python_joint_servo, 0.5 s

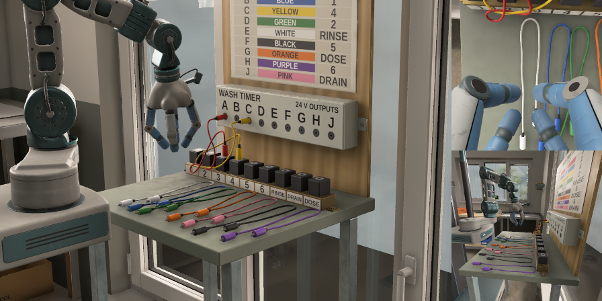R joints -54 84 -8 129 -15 53 113, 433 47 131, 15 9 -98, -64 -75 -17, 26, tips 0 -23 157, 23 0 158, 0 22 157, -23 0 157. Torso joints 577. Base. Camera -643 -1367 523, 64 73 -23, 75 -66 -2
arm.servo_j([-0.946, 1.466, -0.141, 2.251, -0.267, 0.927, 1.979])
arm.gripper.move(0.026)
arm.move_thumb(0.000, -0.023, 0.157)
arm.move_index(0.023, 0.000, 0.158)
arm.move_middle(0.000, 0.022, 0.157)
arm.move_ring(-0.023, 0.000, 0.157)
torso.move(0.577)
base.move(0.000, 0.000, 0.000)

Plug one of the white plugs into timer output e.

arm.servo_j([-0.963, 1.248, 0.116, 2.274, 0.225, 1.221, 1.920])
arm.gripper.move(0.027)
arm.move_thumb(0.000, -0.023, 0.158)
arm.move_middle(0.000, 0.023, 0.157)
